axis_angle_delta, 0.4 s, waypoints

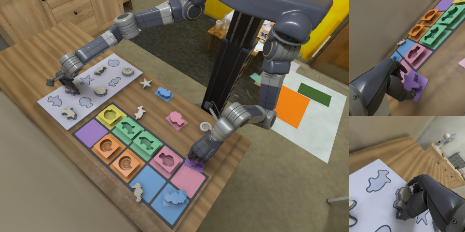R 628 -507 41, -1 -1 -100, 10 -99 1, 58, tips 15 -3 124, 15 96 125, 6 44 74, -10 41 64, -21 39 58. L 509 182 68, -1 0 -100, -97 26 1, 37, tips 15 -11 124, 15 -83 126, 6 -44 74, -10 -40 66, -22 -39 60. Base. Camera 812 249 783, -45 -30 -84, -63 78 6

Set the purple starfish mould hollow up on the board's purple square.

right gripper: 5.9; thumb: 0.0 0.0 0.0; index: 0.0 0.0 0.0; middle: 0.0 0.0 0.0; ring: 0.0 -0.1 0.1; little: 0.0 0.0 0.1
left position: 0.0 -0.1 -2.6; rotation: 0.14 0.38 -0.91 0.1; gripper: 2.9; thumb: 0.0 -0.8 0.0; index: 0.0 0.8 0.0; middle: 0.0 0.0 0.0; ring: 0.0 0.0 0.0; little: 0.1 0.0 -0.1
